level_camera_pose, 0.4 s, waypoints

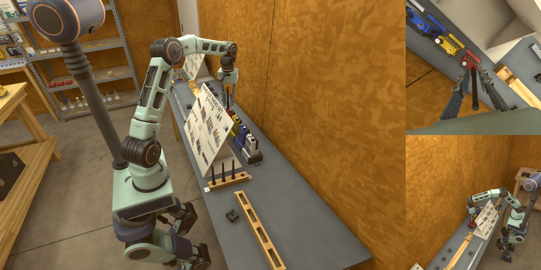R 87 573 1020, -1 100 1, -96 -1 28, 26. Base. Camera 1590, -5 61 79, 100 9 0
R522643505499600501404499528026 B500500500

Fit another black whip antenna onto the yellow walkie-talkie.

R522610501499600501402499518026
